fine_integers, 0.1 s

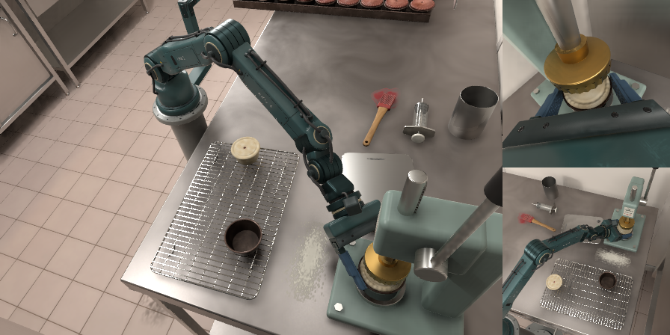R 658 -397 75, 63 -63 -46, -71 -71 0, 84. Camera 611 -684 736, -33 54 -78, 93 34 -15
65789,-39681,7546,22064,-9140,13451,8393

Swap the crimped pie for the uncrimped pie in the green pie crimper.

63269,-36756,8510,22100,-9092,13462,7700
